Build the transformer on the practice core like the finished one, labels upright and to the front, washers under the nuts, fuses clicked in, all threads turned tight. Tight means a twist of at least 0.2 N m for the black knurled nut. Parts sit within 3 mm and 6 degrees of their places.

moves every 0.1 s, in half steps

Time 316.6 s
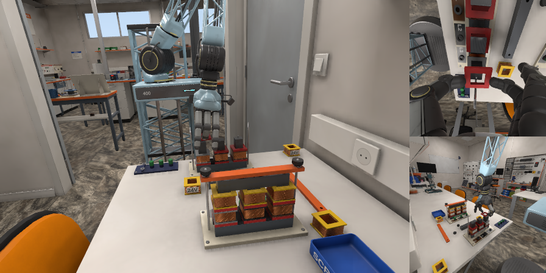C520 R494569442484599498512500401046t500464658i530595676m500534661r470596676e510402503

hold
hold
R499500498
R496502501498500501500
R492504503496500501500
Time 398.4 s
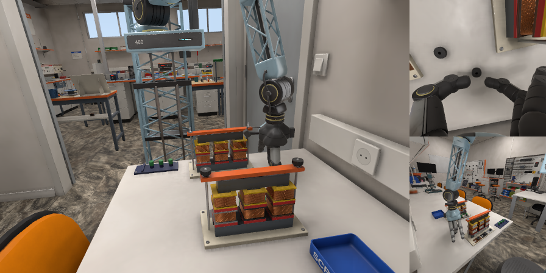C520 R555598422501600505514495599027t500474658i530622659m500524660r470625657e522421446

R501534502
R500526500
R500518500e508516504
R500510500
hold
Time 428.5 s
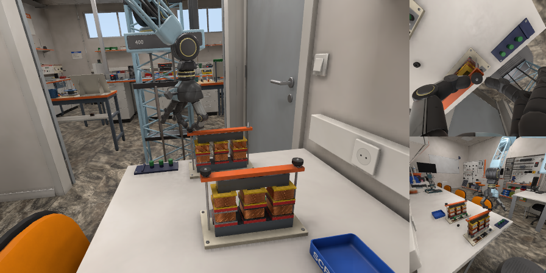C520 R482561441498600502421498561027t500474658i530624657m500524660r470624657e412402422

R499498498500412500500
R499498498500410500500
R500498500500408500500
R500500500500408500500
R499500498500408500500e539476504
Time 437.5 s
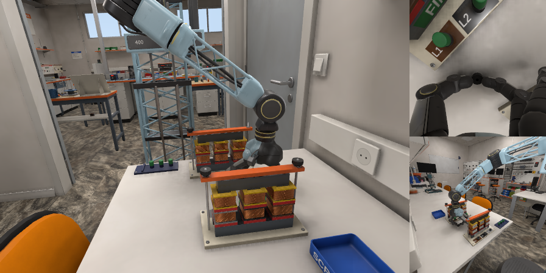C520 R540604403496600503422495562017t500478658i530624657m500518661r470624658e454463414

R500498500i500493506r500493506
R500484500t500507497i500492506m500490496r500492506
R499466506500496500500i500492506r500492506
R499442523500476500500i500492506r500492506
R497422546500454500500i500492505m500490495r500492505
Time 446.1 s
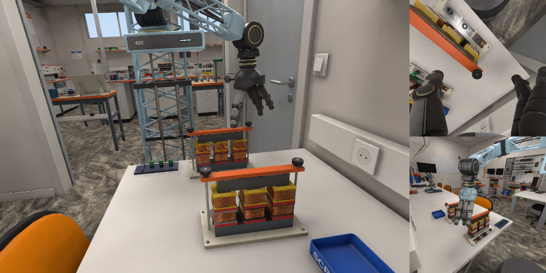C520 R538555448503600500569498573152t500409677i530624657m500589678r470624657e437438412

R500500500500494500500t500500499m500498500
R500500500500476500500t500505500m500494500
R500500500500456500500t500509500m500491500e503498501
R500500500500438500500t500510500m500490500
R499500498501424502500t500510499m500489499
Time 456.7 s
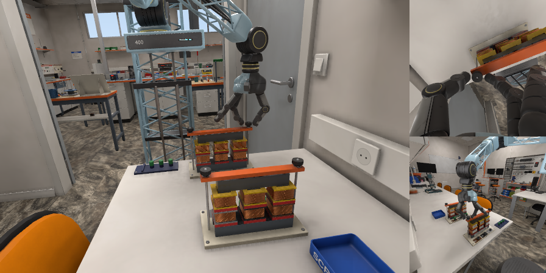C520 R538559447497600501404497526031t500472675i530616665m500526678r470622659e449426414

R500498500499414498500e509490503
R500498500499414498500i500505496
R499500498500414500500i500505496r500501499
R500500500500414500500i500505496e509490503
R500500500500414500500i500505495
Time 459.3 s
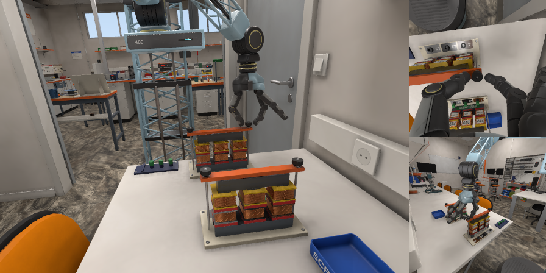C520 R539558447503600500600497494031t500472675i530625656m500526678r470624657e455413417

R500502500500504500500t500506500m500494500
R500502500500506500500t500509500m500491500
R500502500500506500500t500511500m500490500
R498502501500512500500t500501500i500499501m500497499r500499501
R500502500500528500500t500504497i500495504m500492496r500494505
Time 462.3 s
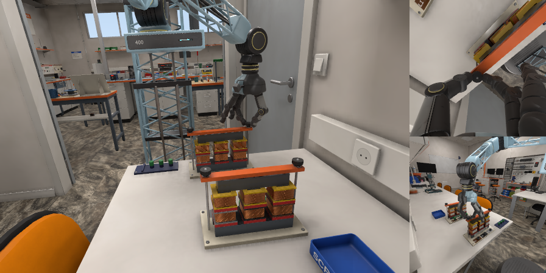C520 R538559448499600502430498571018t500477675i530599675m500518677r470598675e447429413

R500498500500584500500
R498498501500584500500e486514497
R498500501500584500500
R498500501500584500500e487518499
R498500501500582500500
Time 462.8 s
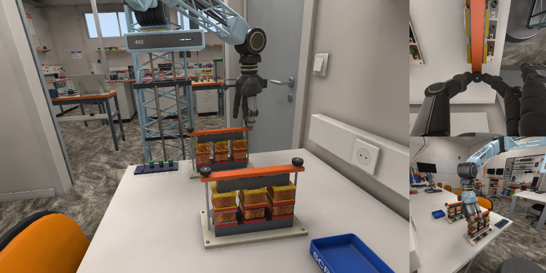C520 R538559448501600502500498600018t500477675i530599675m500518677r470598675e443433412

R500498500500582500500
R500498500500582500500e489514498
R498500501500582500500
R498500501500578500500
R498498501500550500500
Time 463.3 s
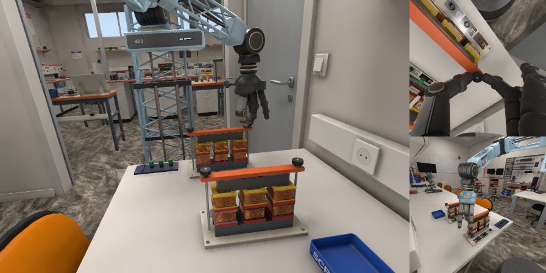C520 R538559447502600501566498575018t500477675i530599675m500519677r470598675e440437412

R498498501500520500500
hold
hold
R498500501500496500500t500508497m500488496
R498500501500492500500t500503499m500495499e497504499
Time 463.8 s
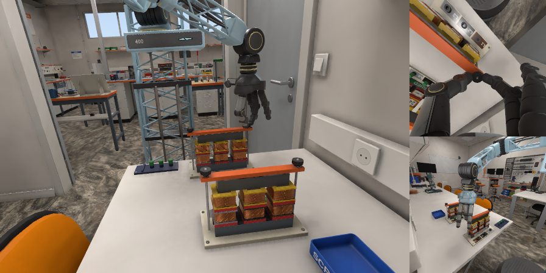C520 R538559447502600501568498574018t500477675i530599675m500519677r470598675e440437412

R498498501500478500500t500499500m500501500e498502501
R498498501500460500500
R498498501501440502500t500499500
R502496499500426500500t500499500m500501500
R501500502500420500500t500497500m500502500
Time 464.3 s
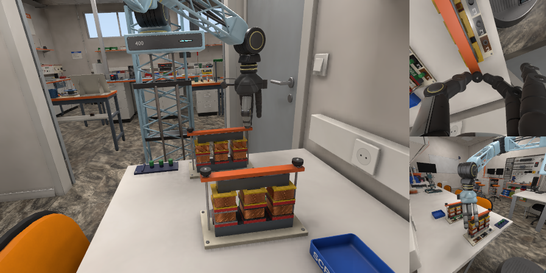C520 R538559448501600502525498597023t500475675i530599675m500521678r470598675e442434412

R500500500500416500500t500497500e513490501
R500498500500416500500
R500498500500416500500i500502499r500502499
R499500498500416500500i500513492m500502500r500514492
R500500500500416500500i500514491m500503500r500519487e510488500
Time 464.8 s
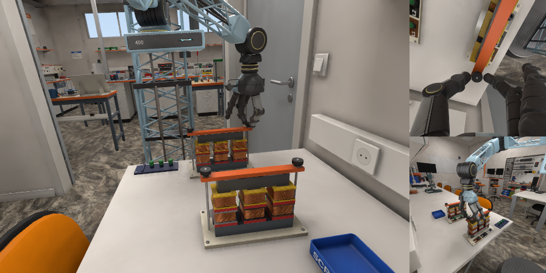C520 R538559448499600502450498587028t500473675i530605672m500523678r470606671e445430413

R500498500500418500500i500514491r500518488
R500498500500418500500i500512491r500513489
R500500500500416500500t500499501i500511491r500509493e508490502
R499498498500414500500i500506495r500504496
R497498499500414500500r500505496
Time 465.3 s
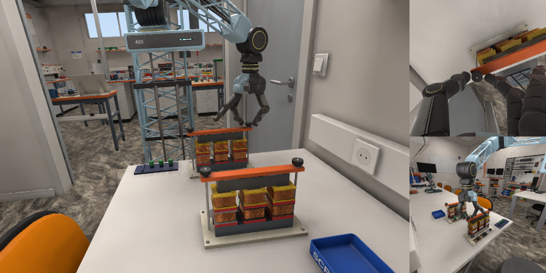C520 R538558447498600501404498526031t500472676i530620662m500525678r470621661e448427413

R500498500500414500500i500505496r500505496
R500500500500414500500i500504496e509490503
R502500499500414500500r500503497
R499500498500414500500i500503497
R500498500499414498500i500505496e504488502
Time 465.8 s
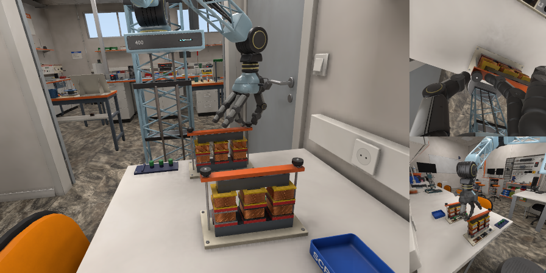C520 R538558447498600498414497449031t500472676i530621660m500526678r470625657e451423414

R500500500500414500500
R497500499500414500500i500503497
R500500500500414500500e504488502
R501498502500416500500
R500500500500418500500
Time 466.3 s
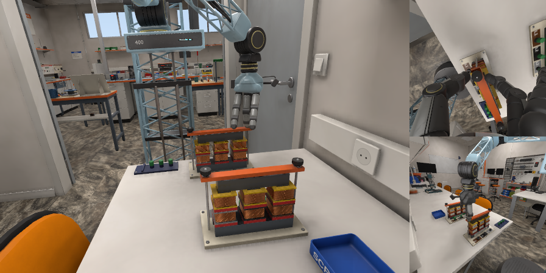C520 R538558447500600497476497403031t500472676i530625657m500526678r470625657e452420415

R500500500500418500500e504490502
R500500500500416500500
R500500500500416500500
R500500500500416500500e505490504
R500498500500418500500
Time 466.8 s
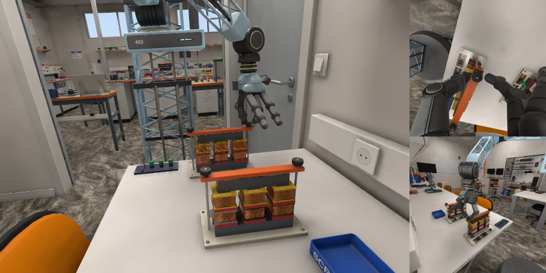C520 R538559447502600497551497414031t500472676i530625657m500526678r470625657e454417416

R500498500500418500500
R500500500500418500500e501492502
R500500500500420500500
R500500500500420500500
R500498500500420500500e501494502
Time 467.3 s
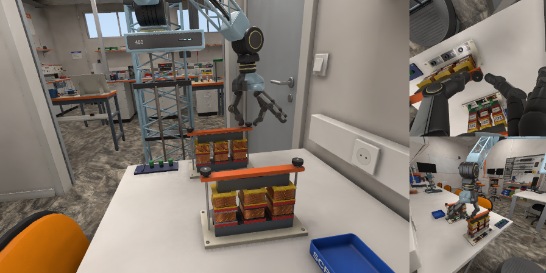C520 R538559447503600499596497472031t500472676i530625657m500526678r470625657e455414416

R500500500500434500500
R500500500500466500500
hold
hold
hold
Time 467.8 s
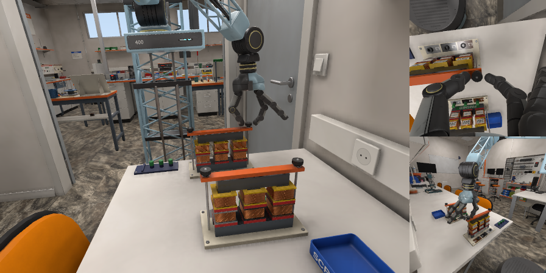C520 R539558447503600499600497494031t500472676i530625657m500526678r470625657e455413417

R497502499500502500500t500504500m500498501
R498502501500504500500t500507500m500494501
R500502500500506500500t500510500m500491500
R500502500500508500500t500506500m500493500
R500502500500522500500t500502499m500498499
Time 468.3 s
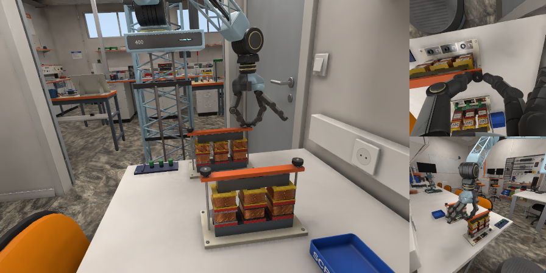C520 R538559447503600499599497488021t500477677i530625657m500521679r470625657e455414417

R502502499500540500500t500505498i500498502m500492497r500498502
R502502499500560500500t500510496i500493506m500485494r500493506e495512496
R499500498500574500500t500513495m500481493
R499500498500580500500i500492506m500482493r500492506
R500500500500580500500i500492506r500492506
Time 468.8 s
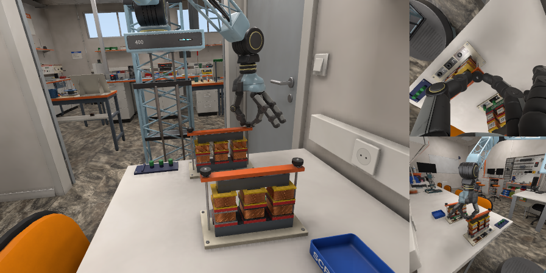C520 R538559447502600498574497433019t500477676i530617663m500520678r470617663e454415416

R500500500500580500500i500492506r500492506e492512496
R499500498500582500500i500492505r500492505
R499500498500582500500i500492505r500492505
R499500498500582500500i500492505r500492505e496512498
R499500498500584500500i500492505r500492505
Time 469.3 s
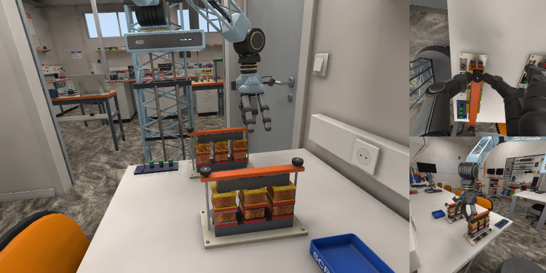C520 R538559447500600498508497400019t500477676i530605671m500519678r470605671e453418415

R499500498500584500500i500492505r500492505e492516496
R499500498500584500500
R499500498500584500500e493516497
R497500499500586500500
R497500499500586500500e493514497
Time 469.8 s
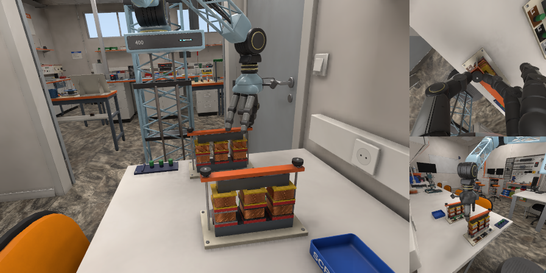C520 R538559447499600498435498424019t500477676i530598675m500519678r470598675e451422414

R499500498498586501500
R497500499500586500500e491516497
R497500499500586500500
R497500499500588500500e488518496
R498500501500588500500
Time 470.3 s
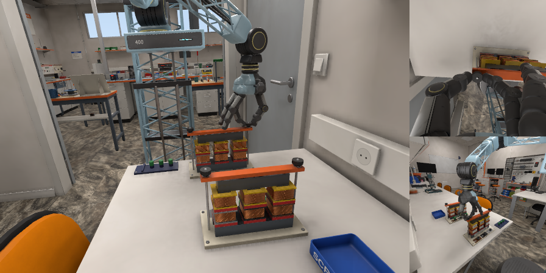C520 R538559447498600500400498494019t500477676i530598675m500519678r470598675e449426414

R498500501500586500500
R498500501500586500500e492514498
R498500501501586502500
R497500499500586500500e483516497
R499500498500584500500
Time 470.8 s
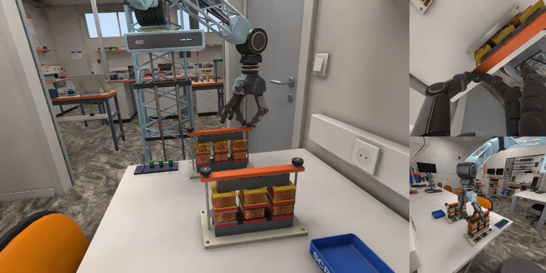C520 R538559447499600501426498567019t500477676i530598675m500519678r470598675e446430413

R498500501500584500500
R498500501500584500500e490516500
R500500500500584500500
R500498500500582500500
R500498500500582500500e486514497
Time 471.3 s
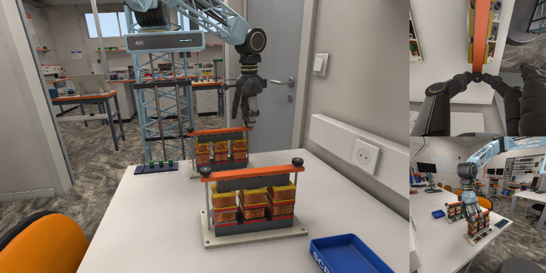C520 R538559448500600502493498600019t500477676i530598675m500519678r470598675e443433413

R500500500500584500500
R500500500500584500500e484522499
R500498500500584500500
R500498500500584500500
R498500501500562500500
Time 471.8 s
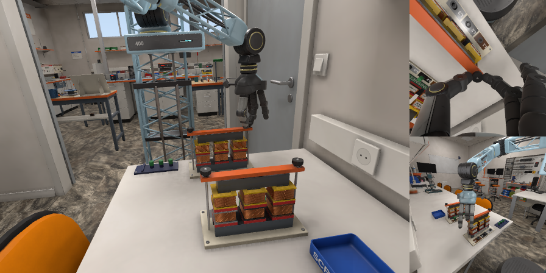C520 R538559447502600502564498577019t500477676i530598675m500519678r470598675e440438412

R498500501500528500500
hold
hold
R500498500500496500500t500509497m500488496
R500498500500492500500t500503499m500496499
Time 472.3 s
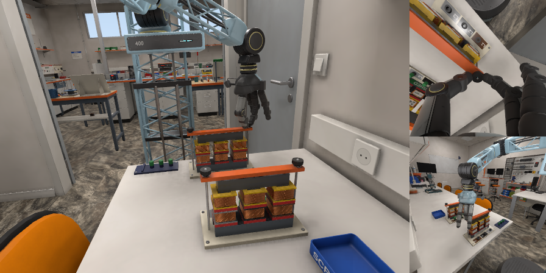C520 R538559447502600502568498574019t500477676i530598675m500519678r470598675e440438412

R500500500500478500500t500499500m500501500
R498498501500460500500
R498498501500440500500t500499500m500501500
R500498500500426500500t500499500e507486500
R500500500500420500500t500496500m500503500
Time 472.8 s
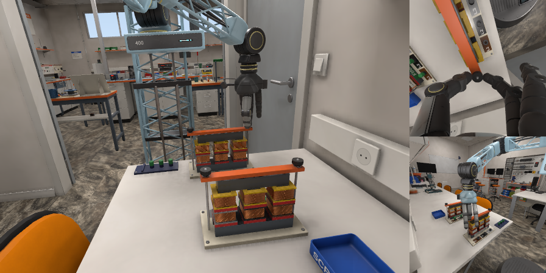C520 R538559447501600502525498597023t500475676i530598675m500522678r470598675e441435412

R498500501500418500500t500495500m500505500
R500500500500416500500e511488502
R500498500500416500500t500499500i500511494r500511494
R499498498500416500500i500518488r500515491
R499498498500416500500i500519487r500515491
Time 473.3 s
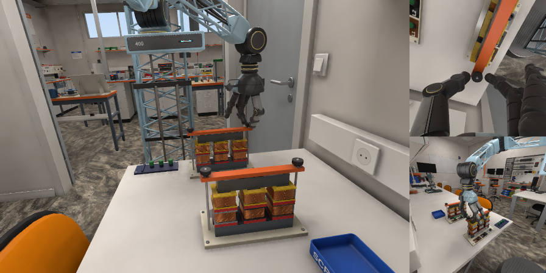C520 R538559447499600502450498587031t500472676i530610669m500526678r470609669e444431413

R500500500500418500500i500515488r500511492e507490500
R500498500500418500500i500511492r500510492
R500498500500416500500r500509493
R500500500500414500500i500504497r500508493e508488502
R500500500500414500500
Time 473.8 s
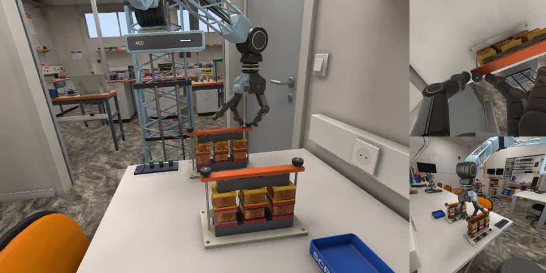C520 R538559447498600501404498526031t500472676i530624657m500526678r470623659e448428413

R499500498500414500500i500501499
R500498500500414500500e506488501
R500498500500414500500
R500500500500414500500
R500500500499414498500
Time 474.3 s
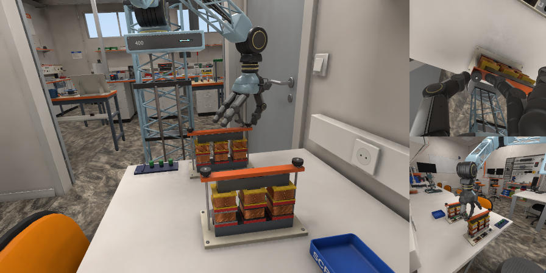C520 R538559447498600499414497449031t500472676i530625657m500526678r470624657e450424414

R500500500500414500500e504490502
R497500499500414500500
R500500500500416500500
R500498500500416500500e501488502
R501498502500416500500
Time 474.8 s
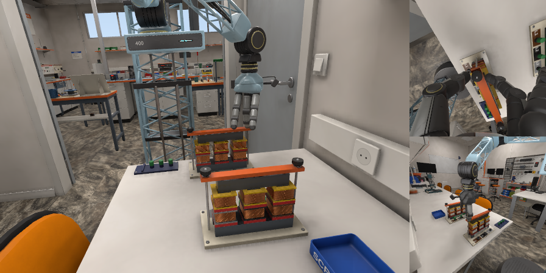C520 R538559447500600497476497403031t500472676i530625657m500526678r470624657e452421415

R500500500500416500500
R500500500500416500500
R500500500500418500500e498490501
R500498500500418500500
R500500500500418500500
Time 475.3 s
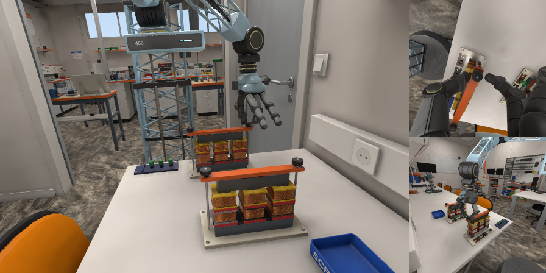C520 R538559447502600497550497414031t500472676i530625657m500526678r470624657e453418415

R502500499500418500500e501492502
R500500500500418500500
R500500500500420500500
R501498502500420500500
R500498500500420500500e498496501
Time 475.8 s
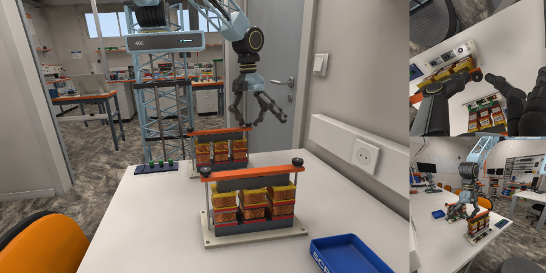C520 R539559447503600499596497472031t500472676i530625657m500526678r470624657e454415416

R499500498500434500500
R497500499500466500500
hold
R501500502500500500500
hold
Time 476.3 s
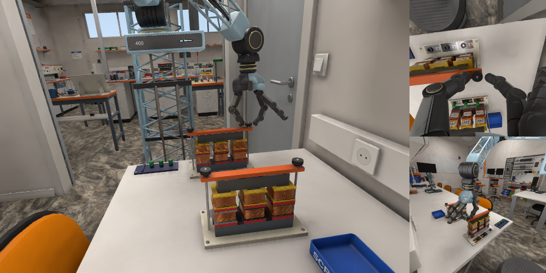C520 R538559447503600499600497494031t500472676i530625657m500526678r470624657e454415416

hold
R500500500500502500500t500504500m500496500
R500502500500504500500t500507500m500493500
R500504500500506500500t500510500m500489500
R500504500500508500500t500501499m500498499
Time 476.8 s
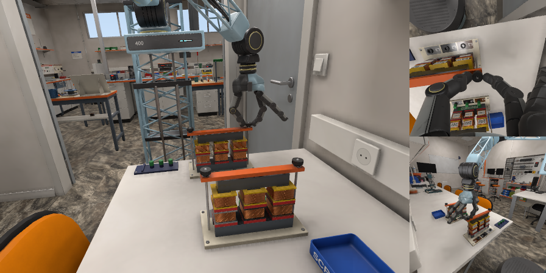C520 R538559447503600499600497491021t500476677i530625657m500521679r470624657e454415416

R500502500500522500500t500503498i500497503m500494497r500497502
R502502499500540500500t500507496i500493506m500488494r500493506
R502500499500560500500t500511496m500484493r500493506e496508498
R500500500500574500500i500492506m500485494r500492506
R500500500500580500500t500512496i500492506r500492506
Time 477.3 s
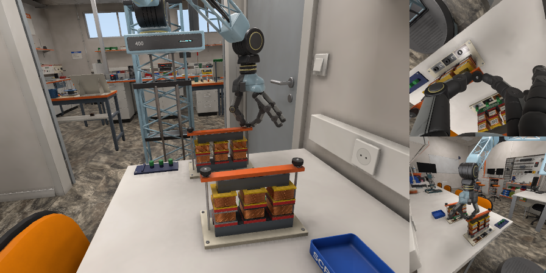C520 R538559447502600498583497445019t500477675i530617664m500519677r470616664e454417416

R500498500500580500500i500492506r500492506e492510496
R500498500499580498500i500492505m500486495r500492505
R500500500499582498500i500492505r500492505
R500500500500582500500i500492505r500492505e499512498
R502500499500582500500i500492505r500492505
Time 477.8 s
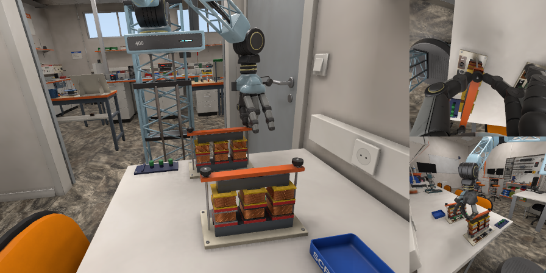C520 R538560447501600497523497403019t500477675i530605672m500519677r470604672e453419415

R501498497500584500500i500492504r500492504e492516496
R499498498500584500500
R500500500500584500500t500511496r500496502
R501500497500584500500i500496502r500496502e493514497
R501500497500586500500
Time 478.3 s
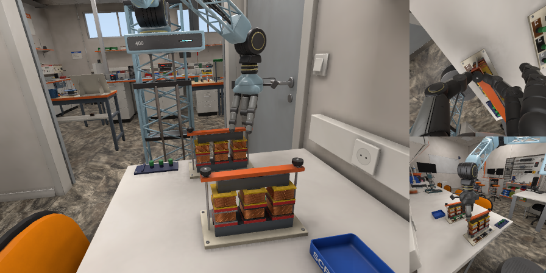C520 R538560447499600498448498414019t500477675i530597675m500519677r470596676e451423414

R499498498500586500500e491514497
R499500498500586500500
R499500498498586501500e493514497
R499498498498588501500
R499500498500588500500
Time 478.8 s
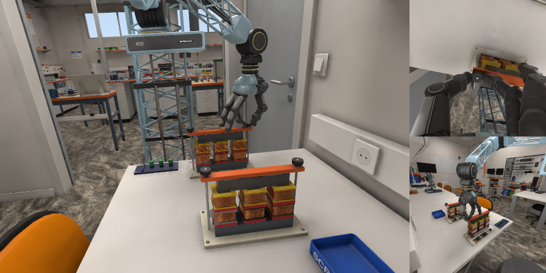C520 R538559447498600499403497478019t500477675i530595677m500519677r470595677e450426414

R499500498500586500500e488516496
R499498498500586500500
R499500498500588500500
R497500499500588500500e483514497
R497498499500586500500
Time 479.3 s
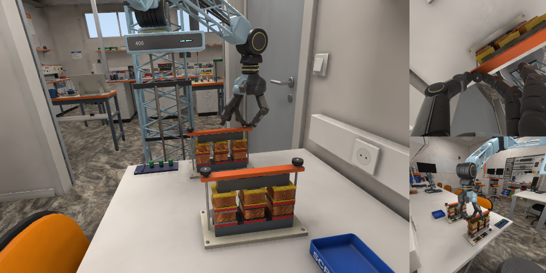C520 R538560448498600501416498555019t500477675i530595677m500519677r470595677e447430413

R497498499500584500500e487516499
R497500499500584500500
R497498499500584500500
R497498499500584500500e486512497
R497500499501584502500
